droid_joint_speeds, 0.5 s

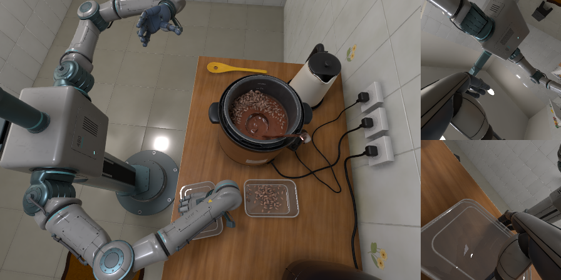R joints 102 42 65 78 63 139 -29, 494 -257 902, 2 0 -100, -99 -16 -2, 93, tips 16 -35 107, 20 124 105, 4 126 108, -13 125 106, -29 115 88. L joints 100 89 90 96 57 -120 -135, 406 269 1242, 35 -90 26, 94 35 -4, 93, tips 15 10 122, 22 -104 119, 4 -105 123, -13 -105 120, -28 -102 98. Torso joints 786. Camera 550 -272 1754, -1 33 -94, 100 -5 -2

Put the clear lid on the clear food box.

[0.22, 0.07, -0.25, 0.34, -0.19, -0.09, -0.46, 0.00, 0.000, 0.000, 0.000, 0.000, 0.000, 0.000, 0.000, 0.000, 0.000, 0.000, 0.000, 0.000, 0.000, 0.000, 0.000, 0.00, 0.00, 0.00, 0.00, 0.00, 0.00, 0.00, 0.00, 0.000, 0.000, 0.000, 0.000, 0.000, 0.000, 0.000, 0.000, 0.000, 0.000, 0.000, 0.000, 0.000, 0.000, 0.000, 0.000]
